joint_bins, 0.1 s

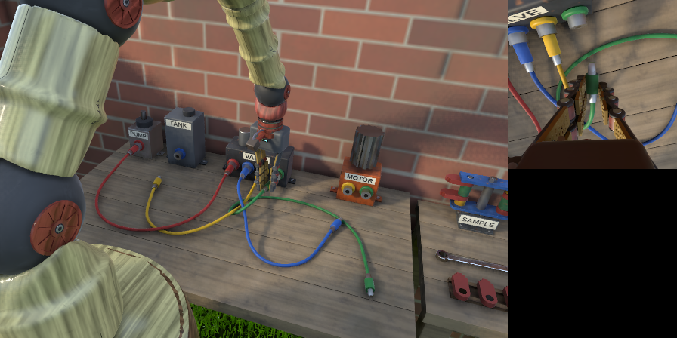R joints 9 36 30 78 0 33 3, 669 -101 88, 5 -1 -100, -20 -98 0, 18. Torso joints 352. Base. Camera -181 -309 693, 81 24 -54, 31 -95 4

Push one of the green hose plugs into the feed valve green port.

128 134 126 122 128 131 119 18 128 128 128 128
